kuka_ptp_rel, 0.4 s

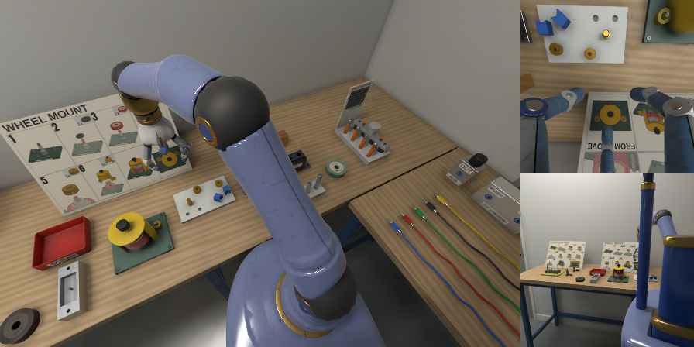R joints -30 34 5 77 -3 70 -39, 506 292 141, -1 1 -100, 29 96 0, 70, tips 0 -43 146, 37 22 147, -37 22 146. Torso joints 532. Base. Head -14 54. Camera 11 133 667, 57 -14 -81, -24 -97 0

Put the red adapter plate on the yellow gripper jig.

PTP_REL {A1 7.43, A2 2.33, A3 -4.99, A4 -1.25, A5 2.97, A6 -1.48, A7 6.76}
GRIP(70.1)
